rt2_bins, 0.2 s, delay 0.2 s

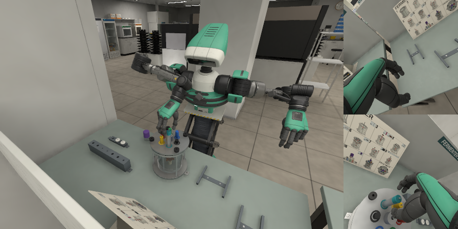R 513 -24 281, 2 -2 -100, 94 -34 2, 47, tips 15 16 124, 24 78 125, 7 78 125, -10 41 66, -21 39 59. L 340 441 263, 0 -1 -100, -100 -1 0, 46, tips 15 -16 124, 24 -77 125, 6 -77 125, -10 -40 66, -22 -39 60. Base. Camera 1019 253 703, -76 -40 -51, -46 89 -1

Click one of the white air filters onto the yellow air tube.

0 126 107 122 128 128 128 133 128 128 128 128 128 128 128 128 128 128 128 128 128 128 128 128 128 128 128 128 128 133 128 128 128 128 128 128 128 128 128 128 128 128 128 128 128 128 128 128
